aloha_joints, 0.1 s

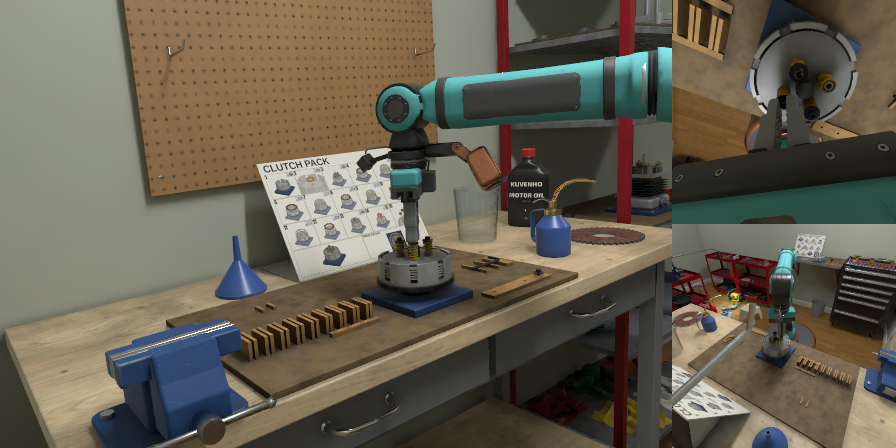R joints -20 5 86 0 89 169, 666 223 143, 0 0 -100, 53 -85 0, 8. Camera 3 968 361, 75 -64 -19, -66 -75 -8
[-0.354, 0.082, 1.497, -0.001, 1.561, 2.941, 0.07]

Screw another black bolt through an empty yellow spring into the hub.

[-0.354, 0.082, 1.497, -0.001, 1.562, 2.941, 0.21]
